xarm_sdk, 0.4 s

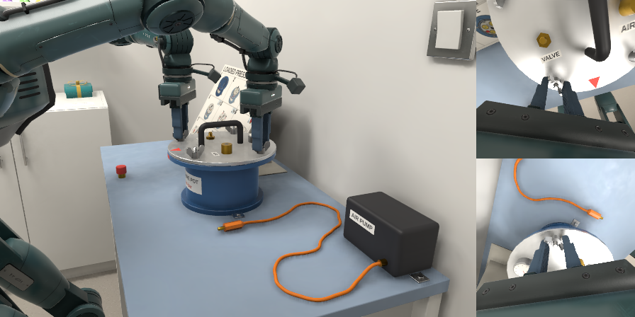R 568 -86 156, 0 0 -100, -75 -66 0, 25. L 426 69 156, 0 0 -100, -55 -84 0, 25. Base. Camera 231 -846 402, 33 89 -32, 94 -35 0
right.set_servo_cartesian([567.6, -85.8, 155.9, -179.9, 0.2, -48.5])
right.set_gripper_position(195)
left.set_servo_cartesian([426.0, 68.7, 155.7, 179.9, -0.4, -33.2])
left.set_gripper_position(195)
base.move(0.0, 0.0, 0.0)

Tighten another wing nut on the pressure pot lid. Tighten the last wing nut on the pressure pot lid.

right.set_servo_cartesian([568.5, -86.4, 155.8, -179.8, 0.3, -49.6])
right.set_gripper_position(343)
left.set_servo_cartesian([425.8, 68.8, 155.7, 179.9, -0.4, -34.6])
left.set_gripper_position(343)
